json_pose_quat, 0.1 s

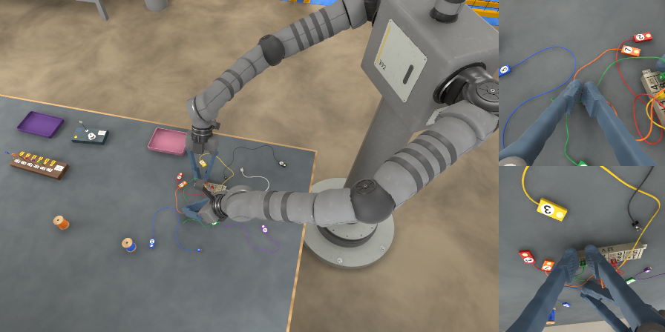R 711 -19 25, 22 36 -90, -85 52 0, 10. L 778 85 19, 59 -46 -67, -75 -62 -23, 2. Camera 730 610 1016, -16 -52 -84, -95 31 -2
{"right": {"position": [0.711, -0.019, 0.025], "rotation": [0.191, -0.477, 0.852, 0.107], "gripper": 0.010}, "left": {"position": [0.778, 0.085, 0.019], "rotation": [0.070, 0.806, -0.429, 0.401], "gripper": 0.002}}

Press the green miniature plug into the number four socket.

{"right": {"position": [0.712, -0.018, 0.026], "rotation": [0.187, -0.477, 0.852, 0.106]}, "left": {"position": [0.777, 0.084, 0.016], "rotation": [0.071, 0.806, -0.429, 0.400], "gripper": 0.006}}
